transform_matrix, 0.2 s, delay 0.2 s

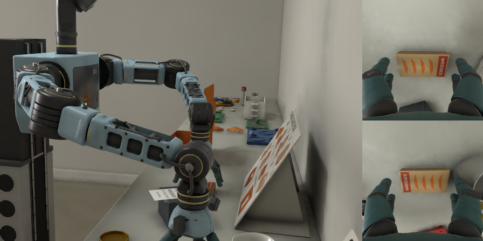R 533 -496 49, -1 0 -100, 91 -41 -1, 112, tips 18 -68 130, 19 68 130, -19 68 130, -19 -68 130. L 461 76 38, -1 0 -100, 100 3 -1, 112, tips 19 71 128, 19 -71 128, -19 -71 128, -19 71 128. Base. Camera 655 -1279 502, -18 96 -19, 98 19 2
right matrix: 0.412 0.911 -0.008 0.533 0.911 -0.412 0.000 -0.496 -0.003 -0.008 -1.000 0.049; gripper: 0.112; thumb: 0.018 -0.068 0.130; index: 0.019 0.068 0.130; middle: -0.019 0.068 0.130; ring: -0.019 -0.068 0.130
left matrix: -0.026 1.000 -0.005 0.461 1.000 0.026 0.001 0.076 0.002 -0.005 -1.000 0.038; gripper: 0.112; thumb: 0.019 0.071 0.128; index: 0.019 -0.071 0.128; middle: -0.019 -0.071 0.128; ring: -0.019 0.071 0.128
base: 0.000 0.000 0.000

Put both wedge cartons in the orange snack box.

right matrix: 0.412 0.911 -0.004 0.533 0.911 -0.412 -0.002 -0.497 -0.004 -0.002 -1.000 0.017; gripper: 0.098; thumb: 0.018 -0.056 0.131; index: 0.019 0.058 0.131; middle: -0.019 0.060 0.131; ring: -0.019 -0.056 0.131
left matrix: -0.026 1.000 -0.001 0.461 1.000 0.026 0.000 0.077 0.000 -0.001 -1.000 0.017; gripper: 0.105; thumb: 0.019 0.060 0.131; index: 0.019 -0.060 0.131; middle: -0.019 -0.060 0.131; ring: -0.019 0.058 0.131
